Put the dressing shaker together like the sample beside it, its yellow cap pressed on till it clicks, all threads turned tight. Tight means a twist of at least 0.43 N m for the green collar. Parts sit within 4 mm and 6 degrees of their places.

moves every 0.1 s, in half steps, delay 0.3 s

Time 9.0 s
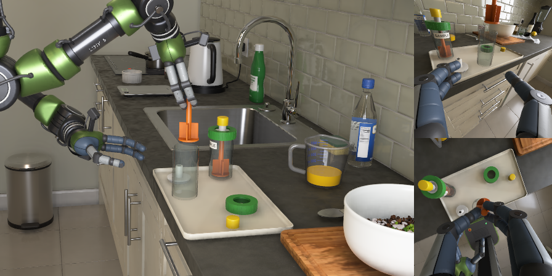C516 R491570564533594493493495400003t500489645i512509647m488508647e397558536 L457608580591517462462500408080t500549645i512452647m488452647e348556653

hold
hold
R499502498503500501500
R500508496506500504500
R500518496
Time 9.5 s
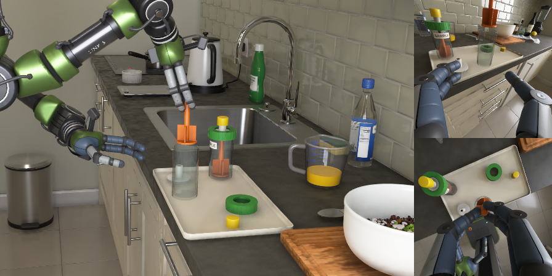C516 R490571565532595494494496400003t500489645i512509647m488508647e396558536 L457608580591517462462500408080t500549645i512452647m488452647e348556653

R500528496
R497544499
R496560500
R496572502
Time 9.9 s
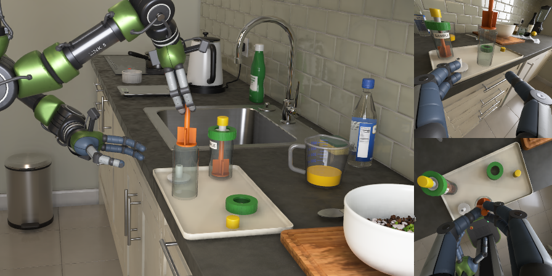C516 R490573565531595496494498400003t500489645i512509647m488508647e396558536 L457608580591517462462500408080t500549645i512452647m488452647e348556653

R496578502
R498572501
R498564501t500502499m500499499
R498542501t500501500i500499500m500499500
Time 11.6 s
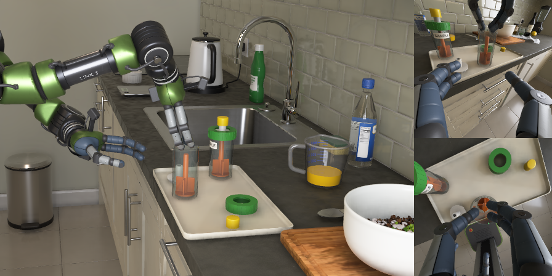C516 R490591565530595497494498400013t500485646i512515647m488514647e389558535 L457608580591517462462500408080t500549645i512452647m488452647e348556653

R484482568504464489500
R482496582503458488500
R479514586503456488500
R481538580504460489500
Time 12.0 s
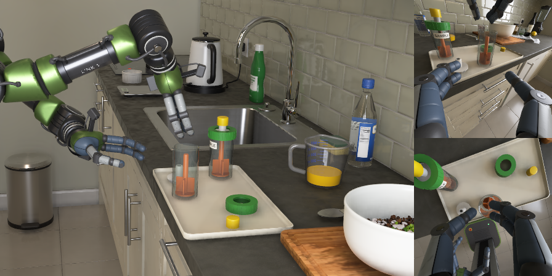C516 R489586570533594501504500400022t500480646i512519647m488519647e390558535 L457608580591517462462500408080t500549645i512452647m488452647e348556653

R483562566505466491500
R487578546504476494500
R491586528502484495500
R493580514503490496500
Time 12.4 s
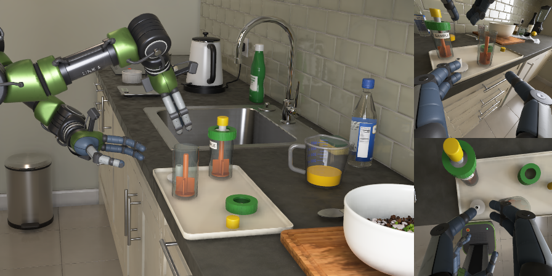C516 R487589583538592510526500404023t500480646i512519647m488519647e390558535 L457608580591517462462500408080t500549645i512452647m488452647e348556653

R495570504
R496546502
hold
hold
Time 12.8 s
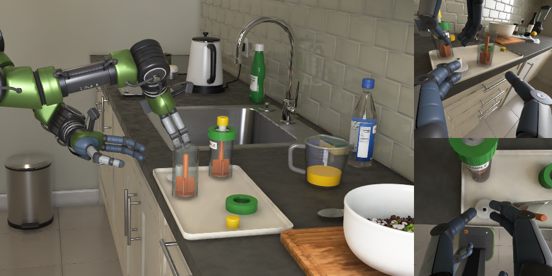C516 R486602588539591515535500406023t500480646i512519647m488519647e389558535 L457608580591517462462500408080t500549645i512452647m488452647e348556653

hold
hold
R499518498497500499500
R498538496
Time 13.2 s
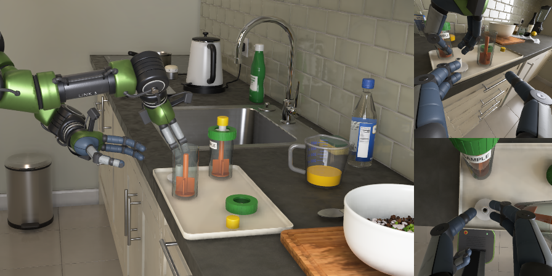C516 R486606588539591516536501407023t500480646i512519647m488519647e389558534 L457608580591517462462500408080t500549645i512452647m488452647e348556653

R498550496
R499550498t500504500i500495500m500495500
R499536498t500505500i500494500
R497522499t500505500i500494500m500495500
R497510499t500505500i500494500m500495500
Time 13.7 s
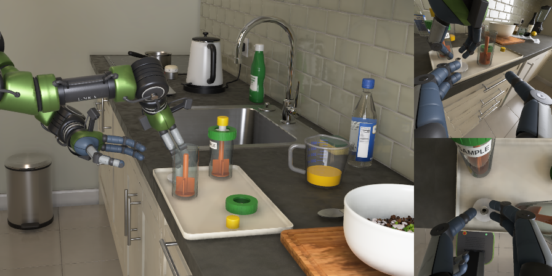C516 R486611588540591515536500407023t500480646i512519647m488519647e389558534 L457608580591517462462500408080t500549645i512452647m488452647e348556653

Rt500505500i500494500m500495500
Rt500501500i500498500m500499500
Rt500505498i500496498m500496498
Rt500509496i500494497m500493497
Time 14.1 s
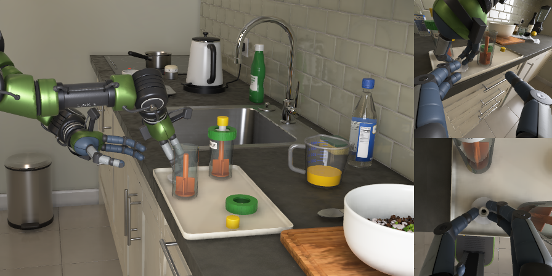C516 R486616588540591515536500407012t500485646i512513647m488514647e389558534 L457608580591517462462500408080t500549645i512452647m488452647e348556653

R500494500t500511495i500492496m500491496
R500466500
R498432501t500511496i500492497m500491497
R498398501
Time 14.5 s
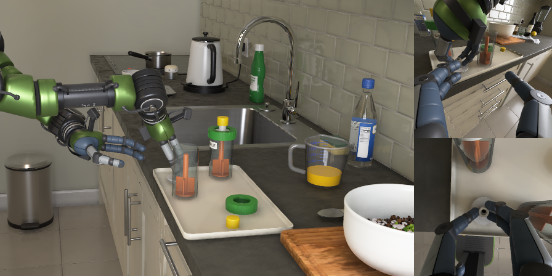C516 R486616588540591515536500407009t500486646i512511647m488513647e389558534 L457608580591517462462500408080t500549645i512452647m488452647e348556653

R497378499t500510496
R497368499
R499368489498502501500m500489496
R505386460497504504500
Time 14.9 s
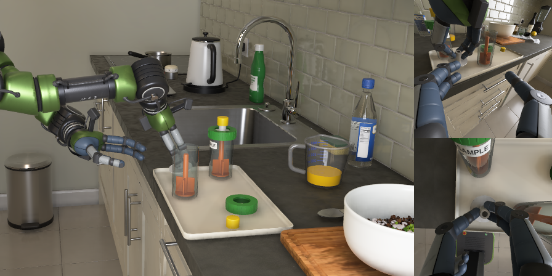C516 R486608588540591515536500407007t500488645i512510646m488513647e389558534 L457608580591517462462500408080t500549645i512452647m488452647e348556653

R513412425495508504500
R517448397495510507500
R517480383493512508500
R516508399495510507500
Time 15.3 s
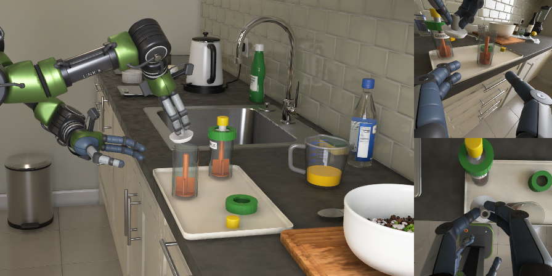C516 R486587586540591514535499406007t500488645i512510646m488513647e391558535 L457608580591517462462500408080t500549645i512452647m488452647e348556653

R510524424495508504500
R505524455
hold
hold
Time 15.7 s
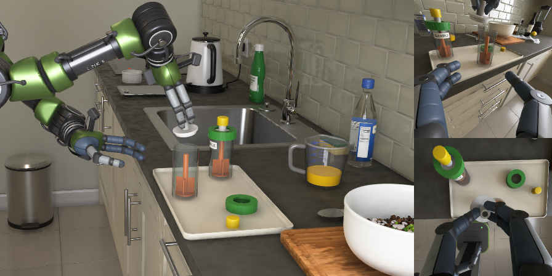C516 R489582570537593510530498405007t500488645i512510646m488513647e393558536 L457608580591517462462500408080t500549645i512452647m488452647e348556653

hold
hold
R498500501498500501500
R499500503493500508500
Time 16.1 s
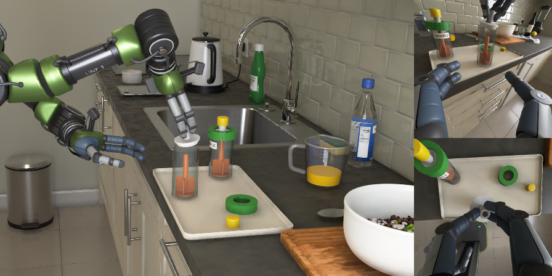C516 R490585564536593508528497404007t500488645i512510646m488513647e393558536 L457608580591517462462500408080t500549645i512452647m488452647e348556653

R502502504487500515500
R503502505484500521500
R503504505484500523500
R502504504488500517500
R499508503
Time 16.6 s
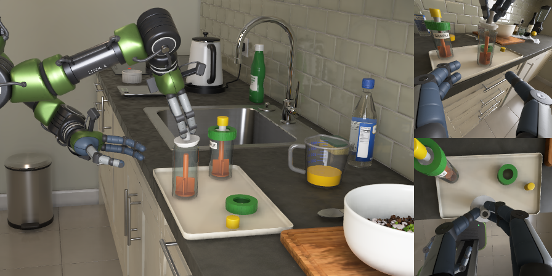C516 R490585564533594505528495404007t500488645i512510646m488513647e395558536 L457608580591517462462500408080t500549645i512452647m488452647e348556653

R496510500
R496512500
R497512499
R498512501
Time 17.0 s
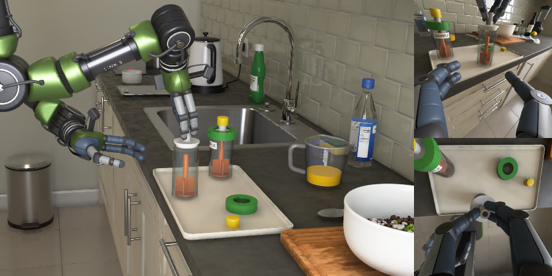C516 R491586565523597498529491405007t500488645i512510646m488513647e402558537 L458608580591517462462500408080t500549645i512452647m488452647e348556653

R498512501
R498512501t500509497i500494498m500488495
R497508499
R497498499
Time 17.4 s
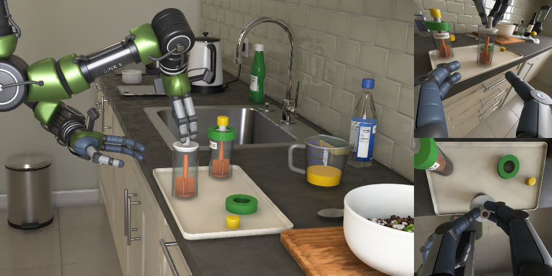C516 R490588565523597498529491405007t500488645i512510646m488513647e401558537 L457608580591517462462500408080t500549645i512452647m488452647e347556653

hold
hold
hold
hold
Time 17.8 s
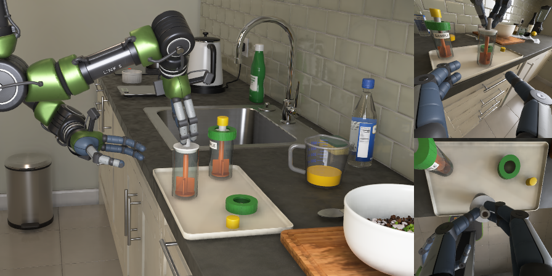C516 R490589565523597498529491405007t500488645i512510646m488513647e401558537 L457608580591517462462500408080t500549645i512452647m488452647e348556653

hold
R496500500500498500500t500508497i500495498m500490496
R496500500500496500500t500504498i500498499m500495498
R497500499t500499500i500501500m500501500
Rt500498500i500502500m500502500
